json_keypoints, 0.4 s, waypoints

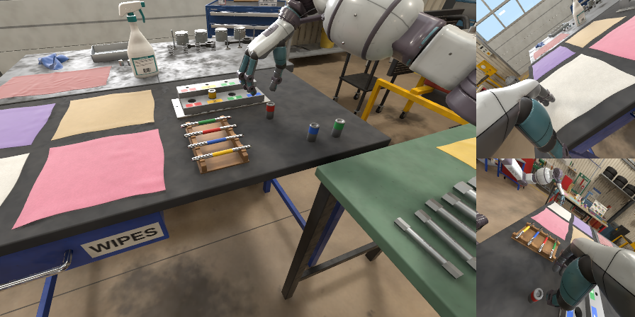R 840 -281 962, 1 0 -100, -1 100 0, 44, tips 21 25 153, 30 90 154, 6 90 154. L 598 579 891, 0 0 -100, -100 0 0, 119, tips 21 13 152, 30 -130 154, 6 -130 154. Base. Head -17 41. Camera 259 -25 1232, 72 -22 -66, -30 -96 0
{"right": {"points": [838.8, -280.4, 1081.5, 840.3, -312.6, 961.6, 839.5, -248.5, 961.5], "thumb": [21.4, 25.5, 153.0], "index": [30.1, 90.0, 154.3], "middle": [6.2, 90.0, 154.4]}, "left": {"points": [597.5, 579.0, 1011.4, 528.2, 578.8, 891.3, 667.2, 578.8, 891.5], "thumb": [21.4, 13.5, 151.9], "index": [29.9, -129.6, 153.6], "middle": [5.7, -130.1, 154.5]}, "base": [0.0, 0.0, 0.000], "head": [-0.300, 0.720]}

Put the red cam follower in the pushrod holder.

{"right": {"points": [819.5, -306.1, 1050.4, 819.3, -337.8, 930.3, 819.7, -273.8, 930.5], "thumb": [21.5, 24.9, 153.1], "middle": [6.2, 89.9, 154.4]}, "left": {"points": [597.8, 579.1, 1011.3, 528.3, 579.1, 891.3, 667.3, 579.1, 891.3]}}
